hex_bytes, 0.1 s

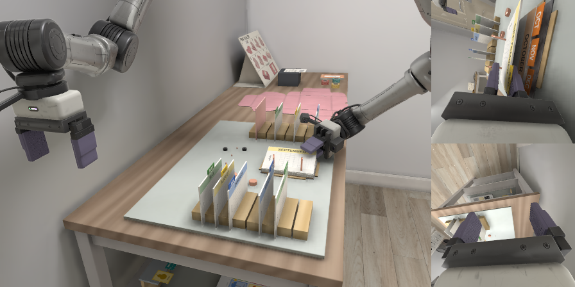R -269 219 492, 0 100 0, -94 0 34, 94. L 235 402 829, -81 24 -54, 10 96 27, 18. Base. Camera 1224, -2 40 92, 100 6 0

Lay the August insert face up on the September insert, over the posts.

8008008008008008000007F9819798800800800D02800800800
